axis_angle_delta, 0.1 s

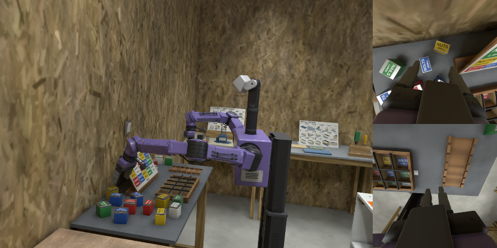R 402 -308 191, 1 1 -100, 13 -99 -1, 20. L 705 217 137, 37 -19 -91, -45 -89 0, 75. Base. Camera 246 1720 682, 9 -98 -16, -99 -10 5

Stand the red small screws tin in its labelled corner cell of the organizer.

right position: 1.3 -7.6 2.2; rotation: -0.94 0.28 -0.18 0.9
left position: 4.8 -4.3 -2.8; rotation: -0.33 -0.64 -0.70 9.0
